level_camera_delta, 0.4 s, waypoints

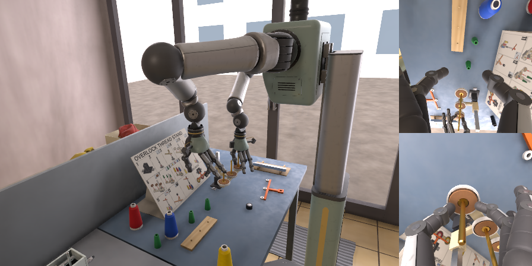R 172 601 1212, -5 100 -2, 47 1 -88, 31, tips 0 -26 144, 23 82 144, 0 23 145, -23 78 145. L -28 463 893, 0 100 0, -86 0 52, 55, tips 0 37 145, 23 -102 129, 0 -36 147, -23 -102 129. Base. Camera 701, -2 33 94, 100 5 0

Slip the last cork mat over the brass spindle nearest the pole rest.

R499500501500500500528t500486501i500521485m500516501r500524485 L514579544499500500485t500492500i500500500m500508500r500500501 B500500500
